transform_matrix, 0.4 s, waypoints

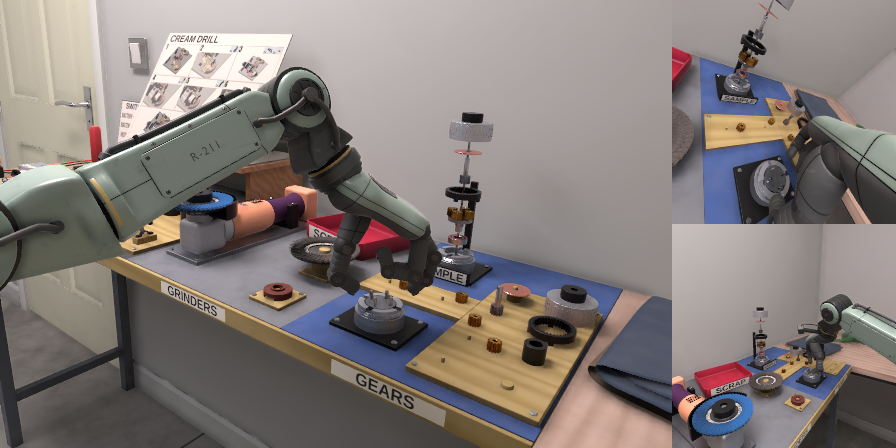R 521 -205 46, 0 0 -100, 58 -81 0, 39, tips 18 17 136, 20 98 138, 7 52 89, -13 49 80. Base. Camera -44 -458 324, 83 48 -30, 51 -86 5
matrix: 0.814 0.581 -0.003 0.521 0.581 -0.814 -0.001 -0.205 -0.003 -0.001 -1.000 0.046; gripper: 0.039; thumb: 0.018 0.017 0.136; index: 0.020 0.098 0.138; middle: 0.007 0.052 0.089; ring: -0.013 0.049 0.080
base: 0.000 0.000 0.000

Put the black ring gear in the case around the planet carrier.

matrix: 0.814 0.581 -0.004 0.579 0.581 -0.814 -0.001 -0.337 -0.004 -0.002 -1.000 0.066; gripper: 0.036; thumb: 0.021 0.018 0.135; index: 0.020 0.094 0.137; ring: -0.013 0.049 0.079
